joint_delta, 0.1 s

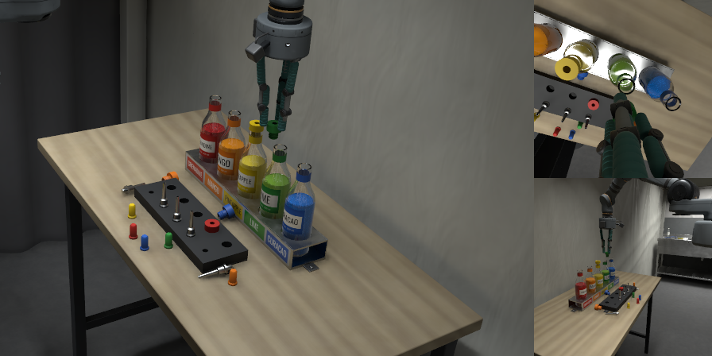R joints 7 8 53 82 -14 52 -94, 642 -133 260, 0 0 -100, 91 -42 0, 27. Torso joints 933. Camera -137 -1221 883, 51 71 -49, 84 -54 9

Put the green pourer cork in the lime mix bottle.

R506489524439487540493491
